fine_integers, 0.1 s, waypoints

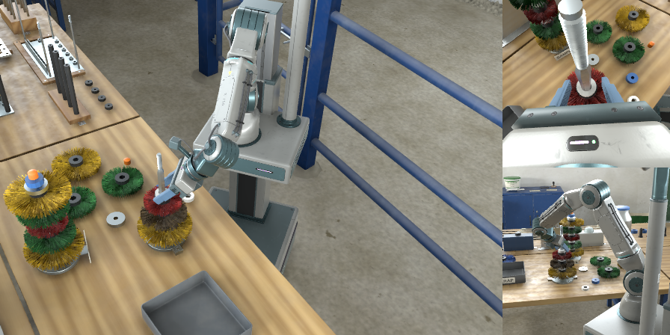R 563 -49 980, 11 -70 -71, -99 -16 1, 59. Base. Camera 1478 436 1944, -73 -20 -65, -30 95 5
56297,-4910,98011,19211,-16241,7804,5880,0,0,0

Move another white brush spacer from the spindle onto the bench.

56304,-4883,98130,19217,-16239,7800,1176,57,0,0
